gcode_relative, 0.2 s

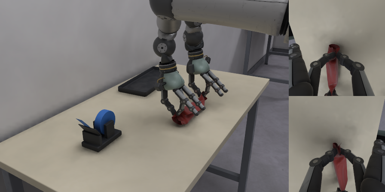R 574 -93 51, -20 -4 -98, -97 -12 20, 0, tips 0 -7 145, 23 96 135, 0 11 148, -23 96 135. L 549 109 52, -20 -3 -98, 97 14 -20, 0, tips 0 7 146, 23 -96 135, 0 -10 148, -23 -98 134. Base. Camera -31 864 510, 64 -66 -39, -72 -69 -2

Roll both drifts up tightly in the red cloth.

T1 G91 G1 X-0.3 Y-0.1 Z0.3 A-0.1 B0.2 C0.0 S0.0
T1 M100 (index) 0.0 -4.0 2.6
T1 M100 (ring) 0.0 -4.3 2.9
T2 G91 G1 X-0.3 Y0.1 Z0.2
T2 M100 (index) 0.0 4.0 2.6
T2 M100 (ring) 0.0 2.4 1.9
